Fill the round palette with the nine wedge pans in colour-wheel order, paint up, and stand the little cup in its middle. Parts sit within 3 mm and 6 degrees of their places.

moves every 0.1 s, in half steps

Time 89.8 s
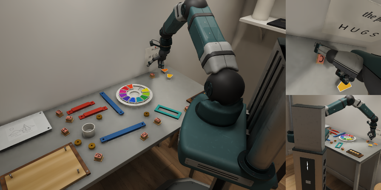C536 R533653522505580440493560580000t593561580i522542561m505540564e550549456

R579504572500446500500
R568506563500452500500
R553510550500460500500
R542514539502470499500
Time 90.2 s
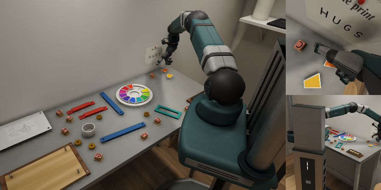C536 R548655536525580445467561572000t593561580i522542561m505540564e556564463

R527514525502482499500
R515510514500490500500
R506506505500496500500
R501502502
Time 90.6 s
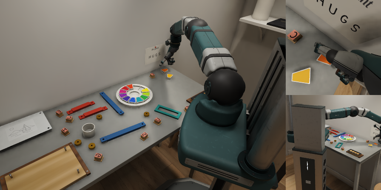C536 R552657540530580448460560569000t593561580i522542561m505540564e558571465

hold
hold
R502516493
R507532487
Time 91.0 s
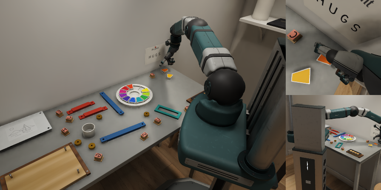C536 R552657540530580448460560569000t593561580i522542561m505540564e558570464

R505540490
R503536497
R500530500
R500520500
